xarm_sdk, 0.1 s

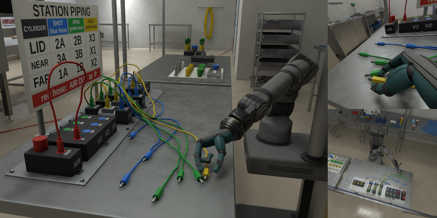R 312 607 14, -3 81 -58, 100 0 -5, 12, tips 13 22 104, 13 57 106, 5 36 63. Base. Camera 295 1216 357, 19 -93 -31, -98 -20 0
arm.set_servo_cartesian([312.4, 607.5, 14.1, -174.8, -54.4, 85.6])
arm.set_gripper_position(123)
arm.move_thumb(12.6, 22.3, 104.5)
arm.move_index(12.6, 56.7, 105.5)
arm.move_middle(5.4, 36.5, 62.7)
base.move(0.0, 0.0, 0.0)

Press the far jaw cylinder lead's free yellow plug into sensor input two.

arm.set_servo_cartesian([302.0, 607.6, 8.6, -174.9, -54.5, 85.7])
arm.set_gripper_position(126)
arm.move_thumb(12.9, 21.7, 104.4)
arm.move_index(12.5, 56.5, 105.5)
arm.move_middle(5.4, 36.5, 62.9)
